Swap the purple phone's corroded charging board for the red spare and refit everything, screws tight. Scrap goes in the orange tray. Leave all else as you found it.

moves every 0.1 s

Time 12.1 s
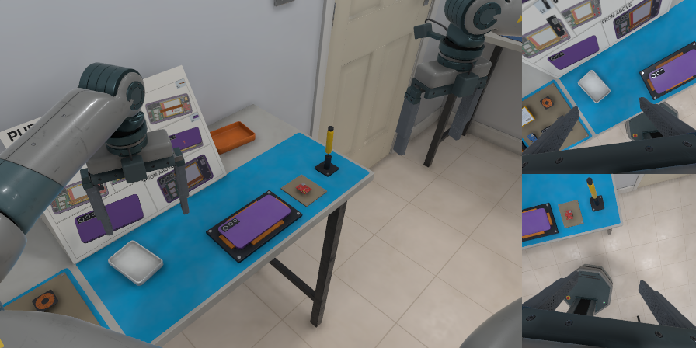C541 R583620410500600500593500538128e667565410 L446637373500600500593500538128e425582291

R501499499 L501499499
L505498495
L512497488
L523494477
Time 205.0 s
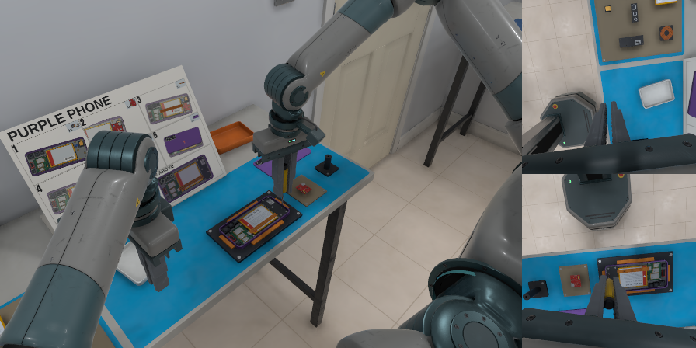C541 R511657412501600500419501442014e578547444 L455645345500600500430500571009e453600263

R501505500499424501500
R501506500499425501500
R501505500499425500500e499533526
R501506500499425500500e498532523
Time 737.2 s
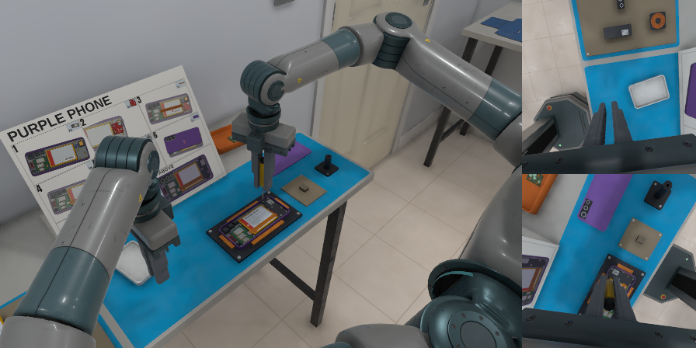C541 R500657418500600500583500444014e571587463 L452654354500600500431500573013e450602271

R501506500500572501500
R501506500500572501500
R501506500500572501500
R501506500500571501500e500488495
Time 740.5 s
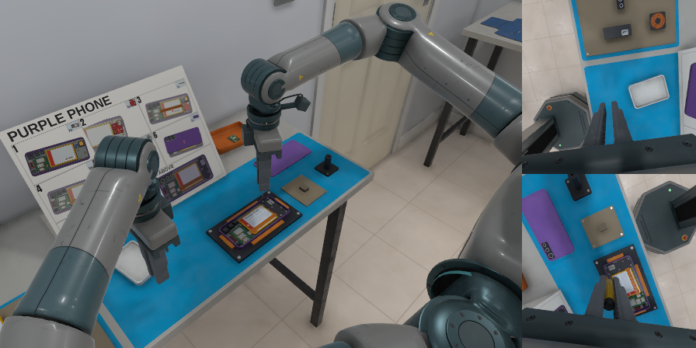C541 R500657418500600500531500405014e572582462 L452654354500600500431500573013e450601271

R501500500500430500500
R501499500500430500500e498514503
R501499500500430500500
R501499500500430500500
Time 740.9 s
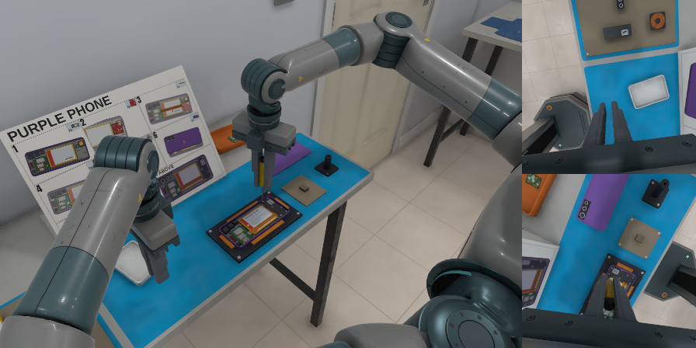C541 R500657418500600500592500460014e572587464 L452654355500600500431500573013e450601271

R501500500500430500500
R501499500500430500500
R501500500500430500500e497510500
R501499500501430500500
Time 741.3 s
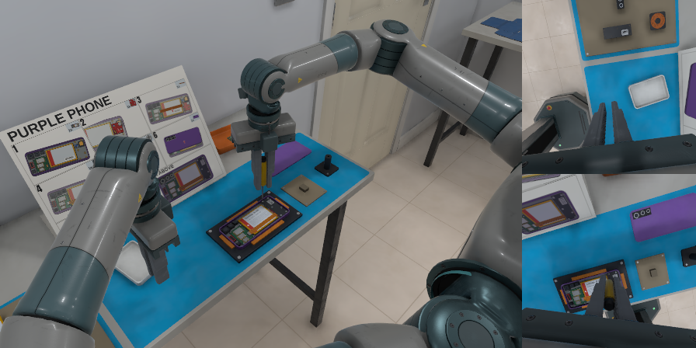C541 R499657418500600500590500543014e571592465 L452654355500600500431500573013e450602271

R501500500501430500500
R501499499501429500500
R501499500500429500500
R501500500500435500500
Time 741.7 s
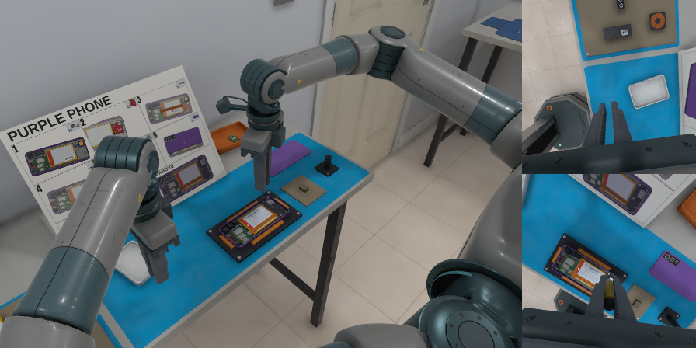C541 R499657418500600500527500596014e570595465 L452654355500600500431500573013e450602271

R502505500500456500500
R502509500
hold
R501507500500499500500
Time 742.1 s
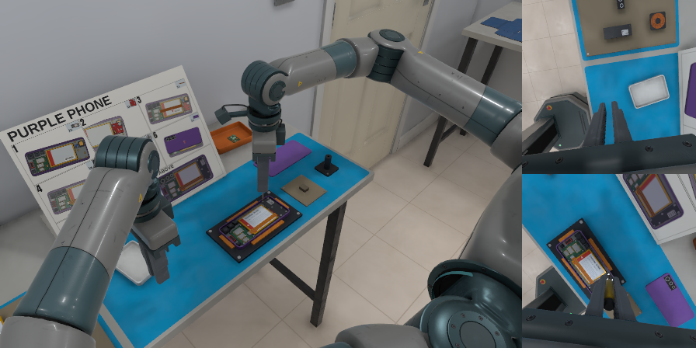C541 R499657418499600500499500600014e570597465 L452654354500600500431500573013e450602271

hold
hold
hold
R501507500500523500500
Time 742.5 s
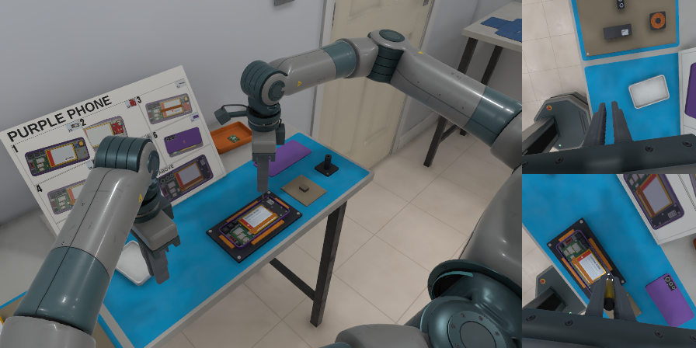C541 R499657418500600500499500600014e570597465 L452654354500600500431500573013e450602271

R501507500500546500500e501496500
R501507500500564500500
R501507500500569500500
R502507500500570501500
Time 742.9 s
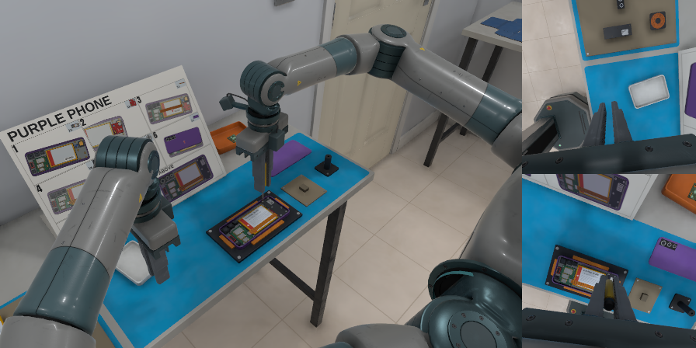C541 R499657418500600501566499575014e570594464 L452654354500600500431500573013e450601271

R502507500499570501500
R502507501499570501500
R501507501499567500500
R501507500500554500500
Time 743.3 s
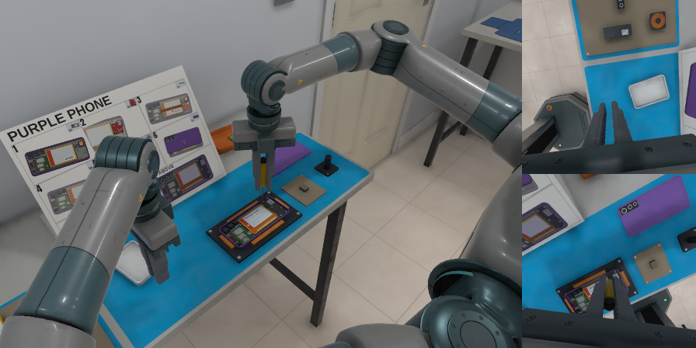C541 R500657418500600500600500505014e571592465 L452654354500600500431500573013e450602271

R501507500500540500500e500497499
R502507500500529500500e500497499
R501507500500525500500
R501507500500524501500
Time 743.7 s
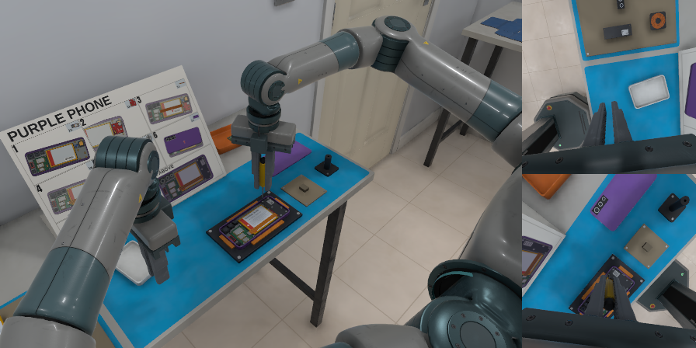C541 R500657418500600500595500469014e571590464 L452654354500600500431500573013e450602271

R501507500500524500500
R501499500500493500500
hold
hold
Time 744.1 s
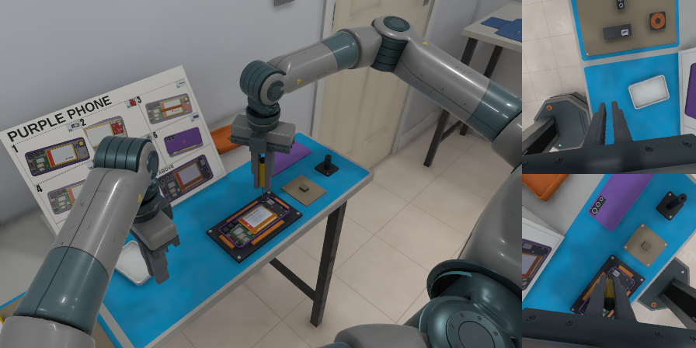C541 R499657418501600500596500471014e571589464 L451654355500600500431500573013e450602271

hold
hold
R502503500
R502507500499504501500
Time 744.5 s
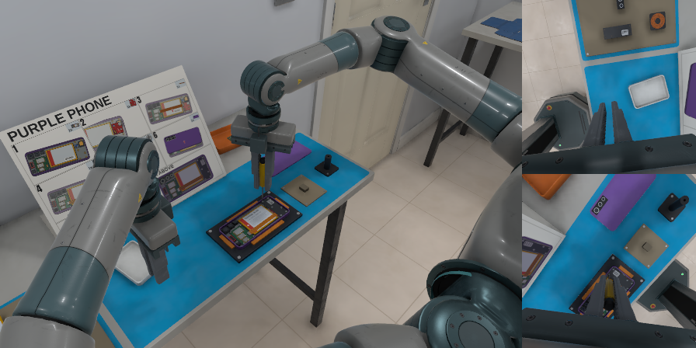C541 R500657418500600501596500472014e571589464 L452654354500600500431500573013e450602271

R502507500499524501500
R502507500499548500500 L501500500
R501507500499565500500
R501507500499571499500e500491497
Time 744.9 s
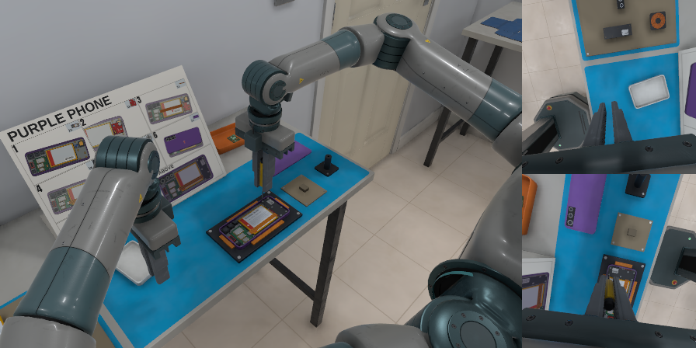C541 R500657418499600500567500426014e572588464 L452654354500600500431500573013e450602271

R501507500500572500500
R502507500500573500500
R502507500500573500500
R502507500500569500500
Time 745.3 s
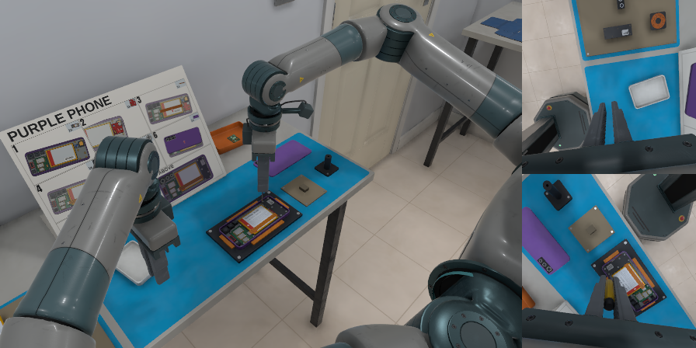C541 R500657418499600500487500401014e572583463 L452654354500600500431500573013e450602271

R501507500499549500500
R501507500500526500500
hold
hold
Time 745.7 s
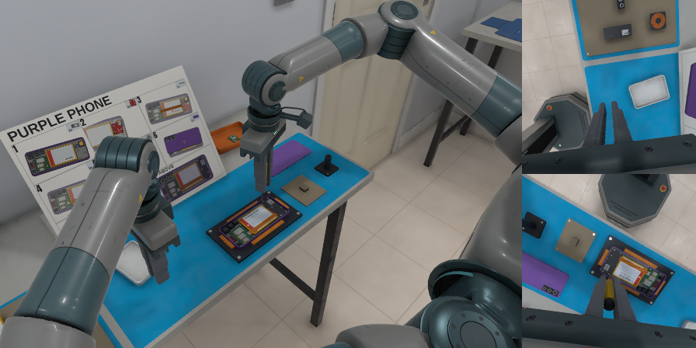C541 R500657418499600500456500410014e572581462 L452654354500600500431500573013e450602271

hold
R502503501500498500500
R502500501500497500500
R502499501500495500500
R502498500500495500500
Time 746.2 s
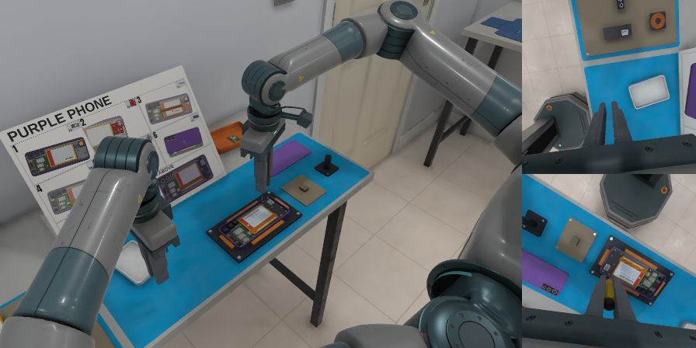C541 R500657418499600500459500409014e573581462 L452654354500600500431500573013e450602271

R502498500500494500500
R501497500500494500500
R501496500
R501495500500495500500
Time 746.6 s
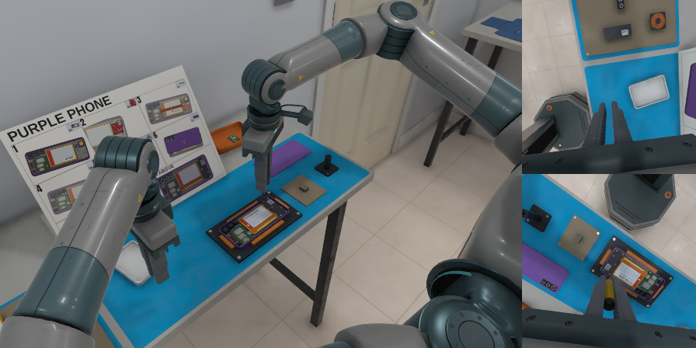C541 R500657418500600500465500406014e573581462 L452654354500600500431500573013e450602271

R502495499500483500500
R503495499500467500500
R505496499500451500500e500508503
R507497499500441500500e501509504
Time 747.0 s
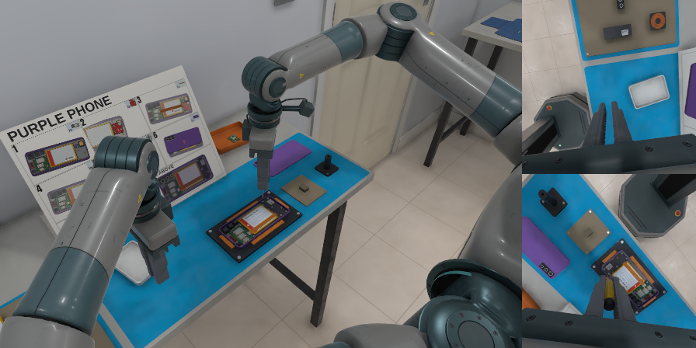C541 R500655418500600500497500400014e573582463 L452654354500600500431500573013e450602271

R508497497500436500500
R509498496500435500500
R510498496500434500500
R511498496500434500500
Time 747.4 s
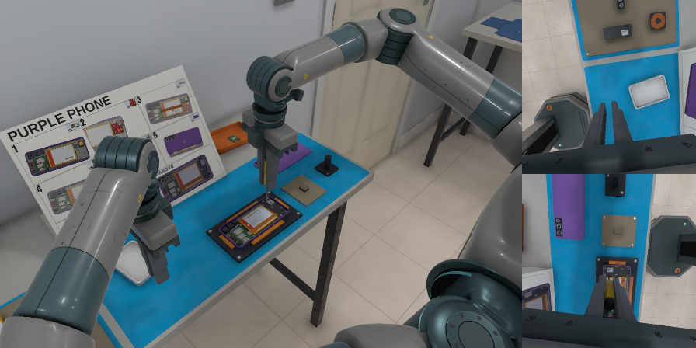C541 R503655417500600500568500427014e573586465 L452654354500600500431500573013e450602271

R511499496500434500500
R512499496500434500500e501511504
R511499495500434500500e501510504
R512500495500434500500e500511503
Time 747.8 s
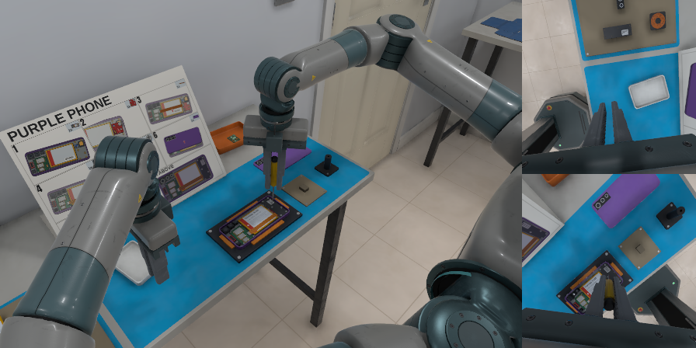C541 R506655415500600500600500499014e574590467 L452654354500600500431500573013e450602271

R511500495500434500500e500511503
R510501496501434500500
R509500496501434500500
R508501496500434500500
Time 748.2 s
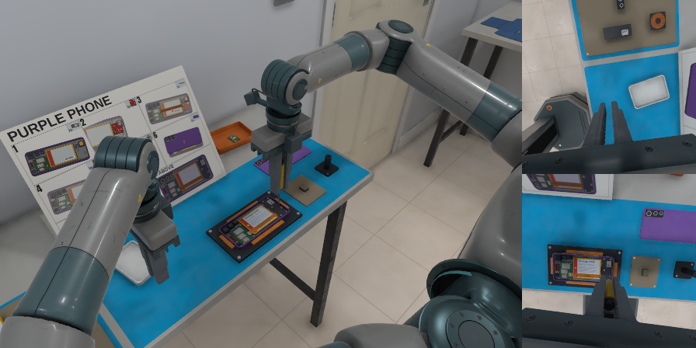C541 R509655413500600500570500571014e575593468 L452654354500600500431500573013e450602271

R506501497500434500500
R504501498500437500500
R503501499501456500500
hold
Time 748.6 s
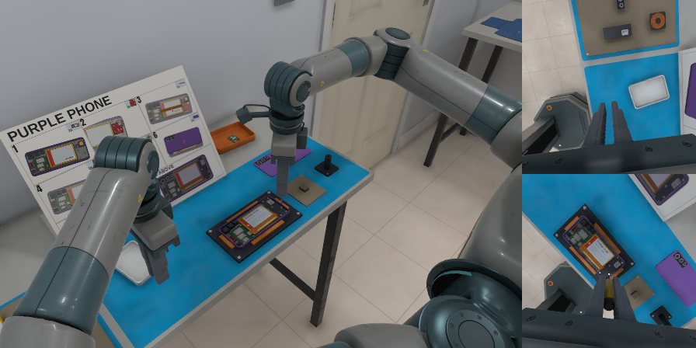C541 R511656413500600500505500600014e574598468 L452654354500600500431500573013e450602271

R502500500500493500500
hold
hold
R501499500
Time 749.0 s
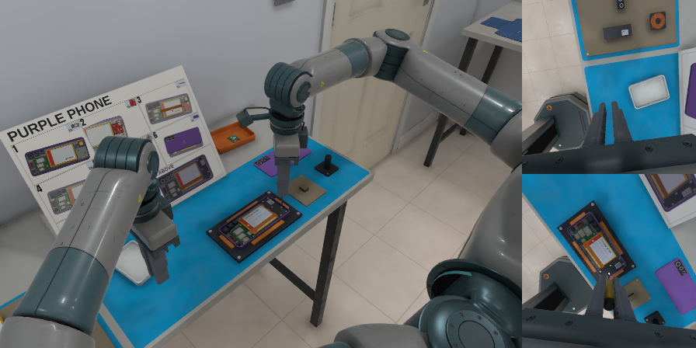C541 R511656413500600500499500600014e574598468 L452654354500600500431500573013e450602271

hold
R501501499
R500503500
R500506500
R501507500500503501500e501496500
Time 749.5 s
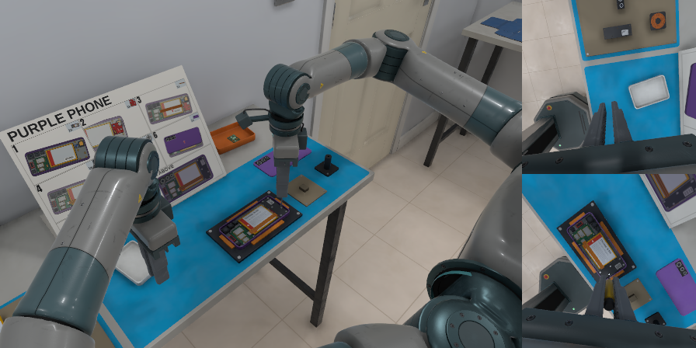C541 R510657413500600500499500600014e574599468 L452654354500600500431500573013e450602271

R501506500500523501500e503482499
R501506500500546501500e504480499
R501506501500563500500e502484498
R501506501499569500500e501490498
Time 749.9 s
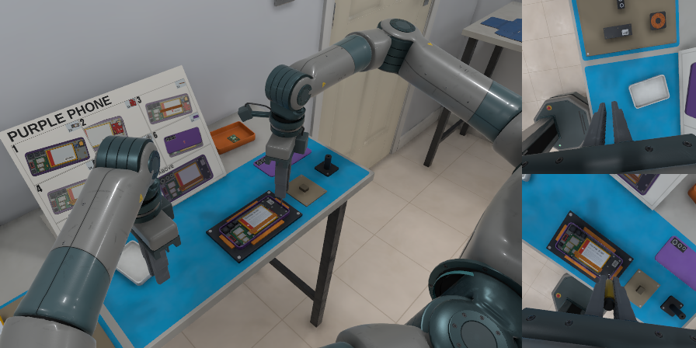C541 R510657413499600500541500591014e575592468 L452654354500600500431500573013e450602271

R502506501499571500500e502491499
R502506500499571500500
R502506500499571500500
R502506500500571500500
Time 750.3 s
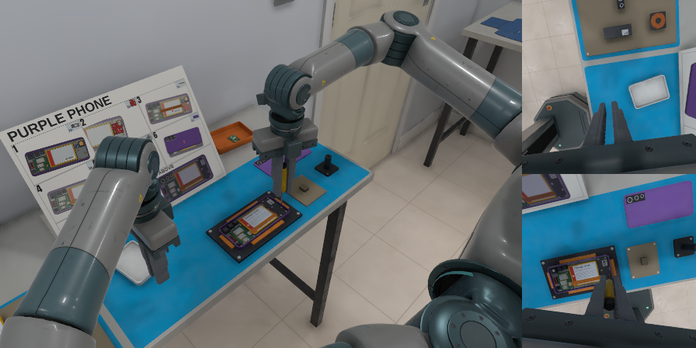C541 R511657413500600500596500529014e576587467 L452654354500600500431500573013e450602271

R502506500500571500500e501489497
R502506499500571500500e501488497
R502506499499571501500e502488497
R502506499499571501500e502488497
